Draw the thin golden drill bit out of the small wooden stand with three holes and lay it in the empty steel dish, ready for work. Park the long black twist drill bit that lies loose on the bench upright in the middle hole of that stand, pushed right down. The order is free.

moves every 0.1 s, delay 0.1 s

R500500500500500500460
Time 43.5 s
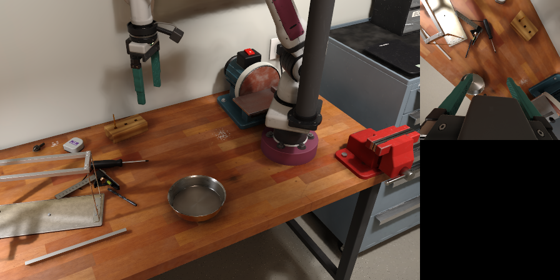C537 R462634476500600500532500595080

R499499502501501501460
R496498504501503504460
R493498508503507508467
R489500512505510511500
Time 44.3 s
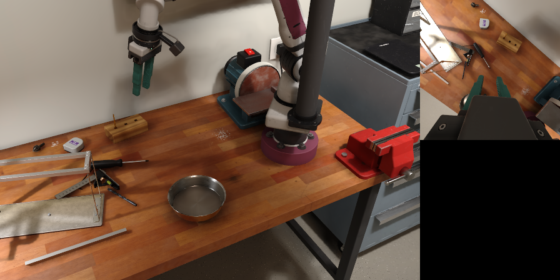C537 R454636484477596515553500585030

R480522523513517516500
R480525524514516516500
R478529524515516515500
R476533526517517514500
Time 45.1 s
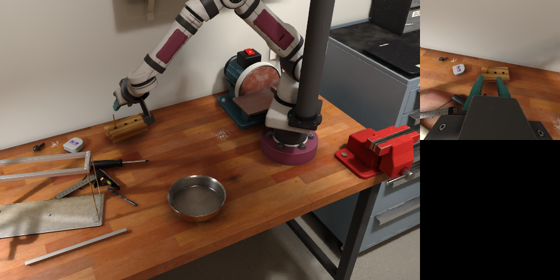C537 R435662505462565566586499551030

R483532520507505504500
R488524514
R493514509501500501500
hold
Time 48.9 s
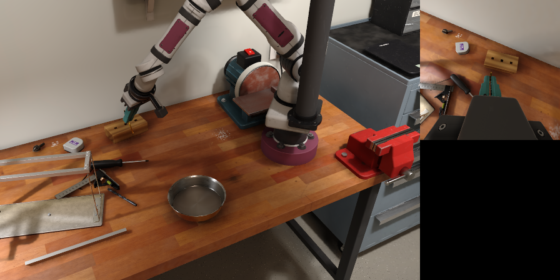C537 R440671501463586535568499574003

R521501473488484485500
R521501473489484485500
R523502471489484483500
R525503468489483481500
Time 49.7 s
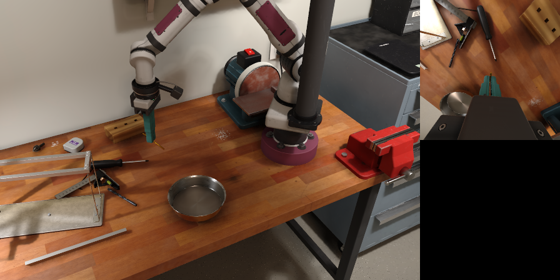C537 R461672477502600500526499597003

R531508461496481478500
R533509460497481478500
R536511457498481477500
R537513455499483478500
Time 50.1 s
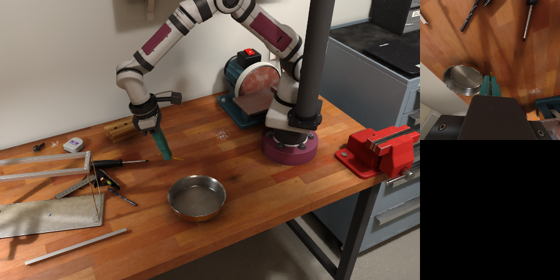C537 R474675461532595502498499600003

R535515457500486483500
R530516462500491489500
R523514472500495494500
R515511481
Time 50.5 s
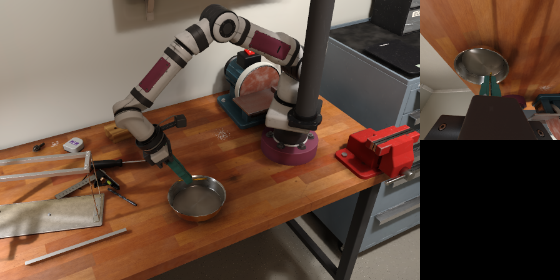C537 R488681445550586511481499598003

R508506490
hold
hold
hold
R502507500
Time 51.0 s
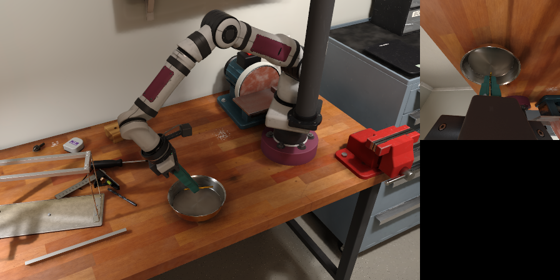C537 R490683442551585510480500598003

R503515499
R502520499
R501521499
R500517500
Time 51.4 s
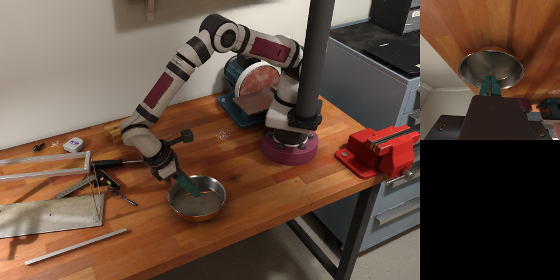C537 R491688442551585511480500598003

R500512500500500500513
R499506500
hold
R500500500
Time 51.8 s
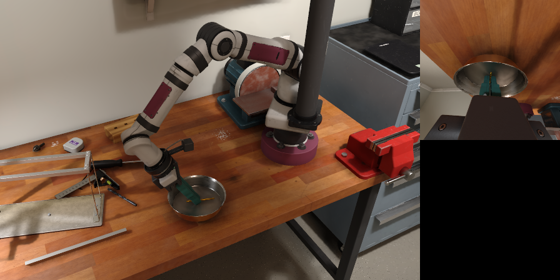C537 R491694442552585511480500598008

hold
R500500500
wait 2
R500488500500500500508
R499476500500499501500
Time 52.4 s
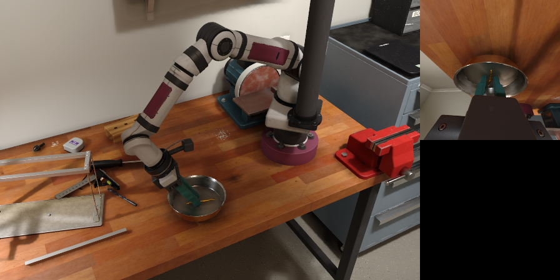C537 R491694442551585511480500598016

R494474501499493502500
R489479502499485503500
R486485503498479505500
R485490503498476506500
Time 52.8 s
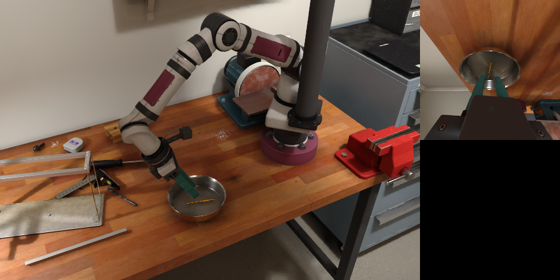C537 R490685442549586513474500596024

R484494503497474506500
R484496503497474506500
R485497503496474506500
R485498503495475506500
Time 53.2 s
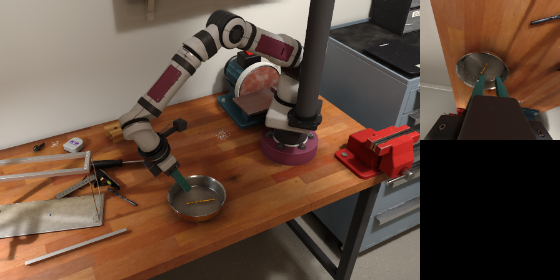C537 R482681443533591525438500579024

R484498503495475505500
R484499502495474505500
R484499502494474504500
R485500502493474503500
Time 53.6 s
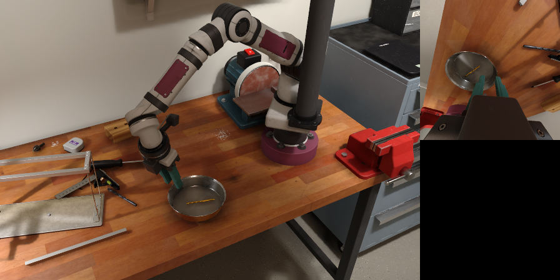C537 R476680444516595527414500551024

R484500503493475503500
R484501503493475502500
R484501503493475502500
R484502502493474501500
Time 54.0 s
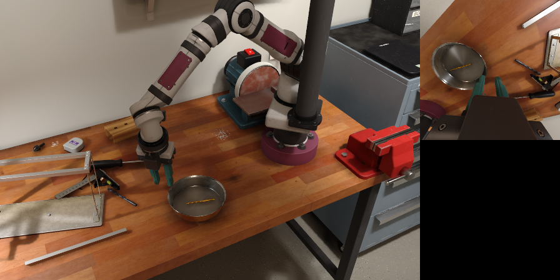C537 R469681445504598521401501517024

R483502503493474500500
R483502503493475500500
R483502503493475499500
R483503503493474499500
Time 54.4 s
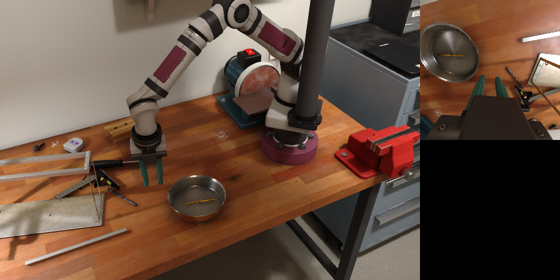C537 R462681446498599511402500480024

R481504503494474498500
R481504503494474497500
R480505503494475496500
R479506504494476497500
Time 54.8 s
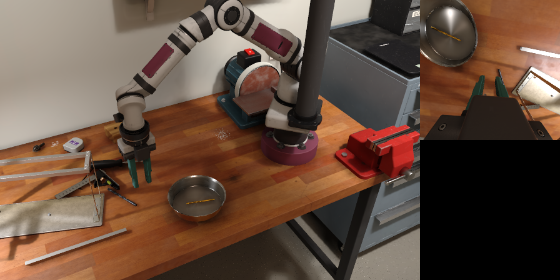C537 R456683447499600503414501449024

R478507504495478497500
R479507504496482497500
R481508503498489498500
R484508502499494500500
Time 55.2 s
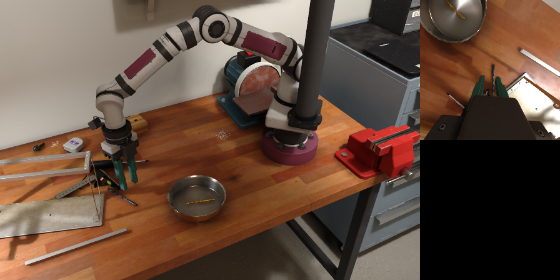C537 R447685448506600496435500424024

R490505501
hold
hold
R500500500
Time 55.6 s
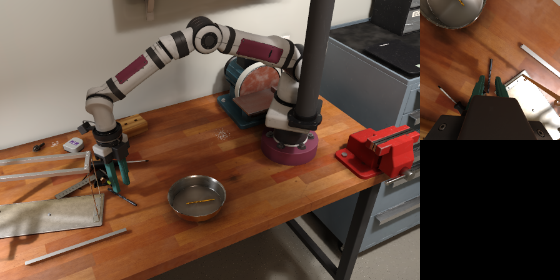C537 R442688449507600495441500419024

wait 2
R501507500500501500500
R502514500
R502520500500501500500
R501521499
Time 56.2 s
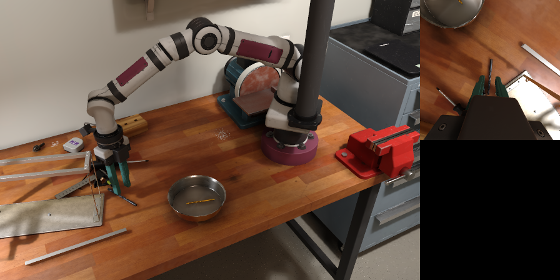C537 R442690449507600495440500420024

R500517499
R500512500
R500506500
hold
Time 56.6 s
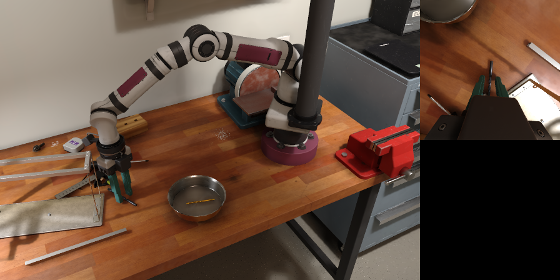C537 R442698448507600495440500420024

hold
R500500500500500500476
hold
hold
hold
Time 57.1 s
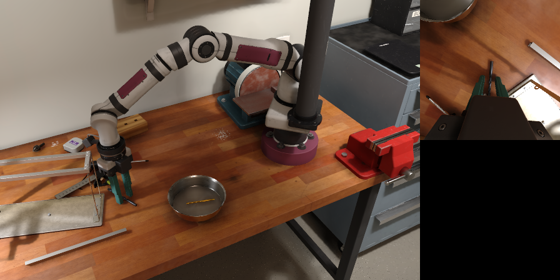C537 R442698448507600495440500420018

hold
hold
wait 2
R500490501
R499480502501500501500
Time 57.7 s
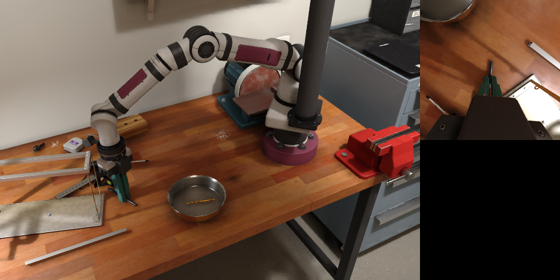C537 R442698448507600495440500420006

R499470510504501504500
R498465520508502509500
R497468530513503514500
R496474536517503518500
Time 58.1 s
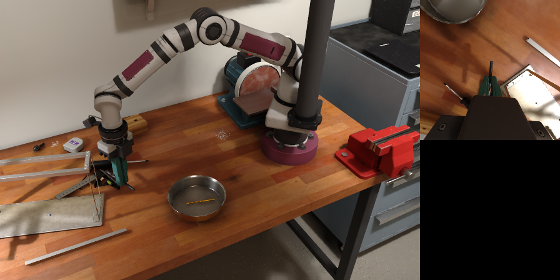C537 R441685454497600501438499421006

R496481538518503520500
R495485538519503520500
R495489537519504520500
R496491536519504519500
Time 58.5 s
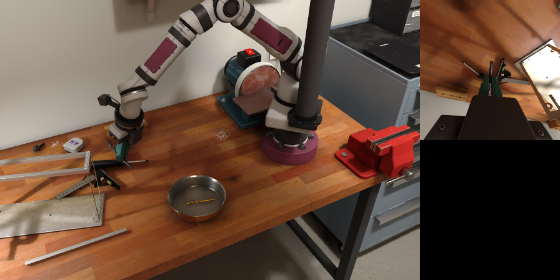C537 R439678469470592525435500424006

R496493535518503519500
R496494537519503519500
R495495539520504519500
R495496540520504520500
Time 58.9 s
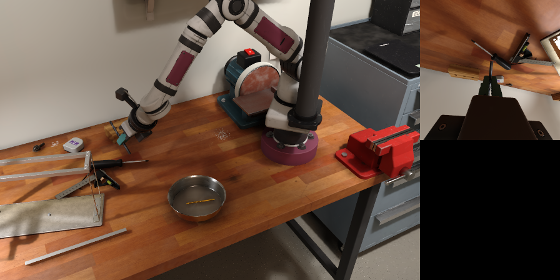C537 R437675485449572548431500427006

R495497542521504520500
R495498544521504520500
R494500547521504519500
R495502549521503518500
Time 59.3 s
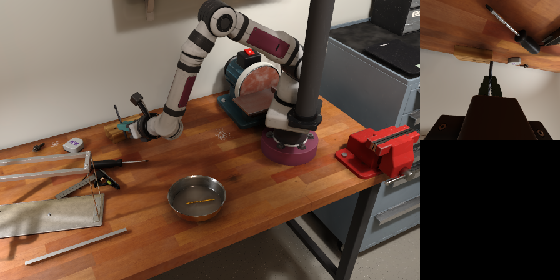C537 R434674502437540567427500431006

R495505548518502516500
R496507544514502512500
R497507535508501507500
R499506524
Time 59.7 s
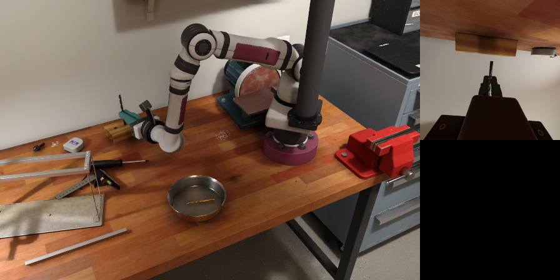C537 R432676521434511575425500434006

R500504513
hold
hold
hold
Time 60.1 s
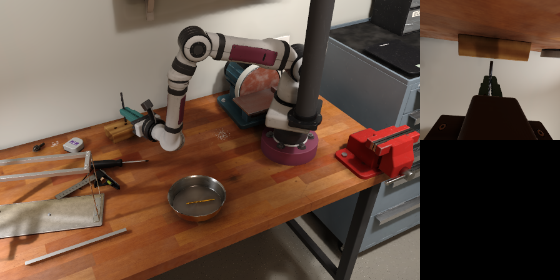C537 R431677525434509574425500434006

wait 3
R500501500
R500502499
R499504498
R499505499
R500506500
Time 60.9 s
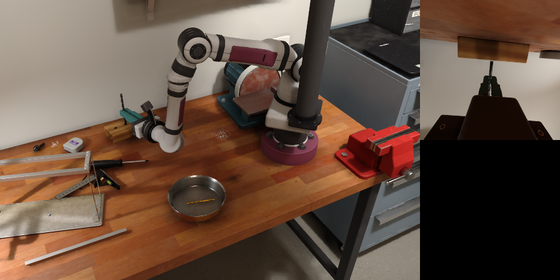C537 R431678525434509575425500434006

R500506500
R500506500
R500506500
R500506500
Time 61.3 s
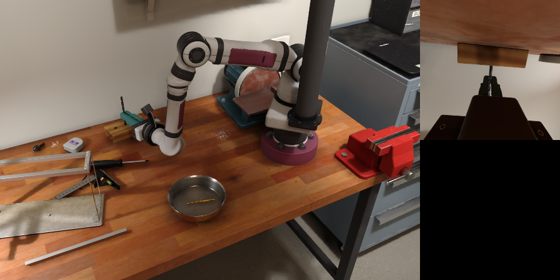C537 R431681525434509575425500434006

R500506500
R500506500
R500507500
R500507500
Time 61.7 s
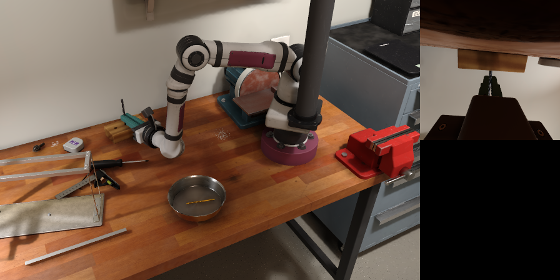C537 R431683525434509575425500434006

R500506500
R500505500
R500504500
R500500500
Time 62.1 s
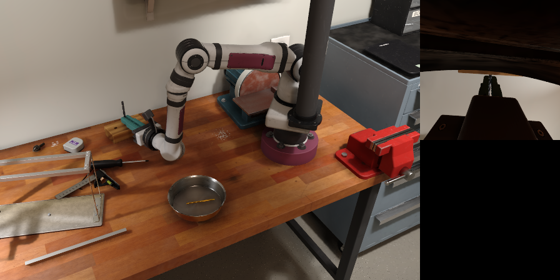C537 R431685525434508575425500434006

hold
hold
hold
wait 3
R500501500500500500514
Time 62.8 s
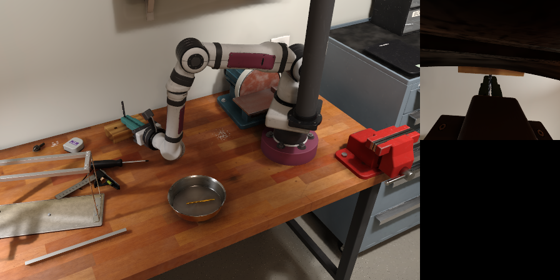C537 R431685525434509574425500434006

hold
hold
hold
R500500499500500500528
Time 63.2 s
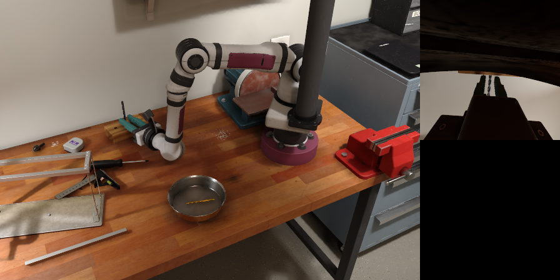C537 R431685525434509574425500434020

R504499495
R508496491
R513491485
R516487481
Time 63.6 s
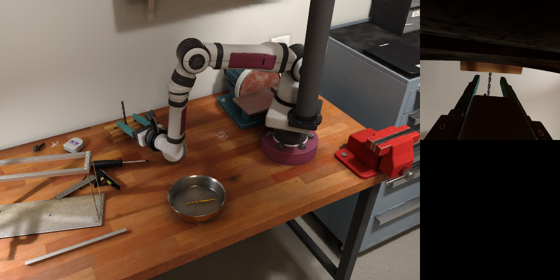C537 R434684523434509574425500433048

R516483480
R514480482
R510481488
R506485493
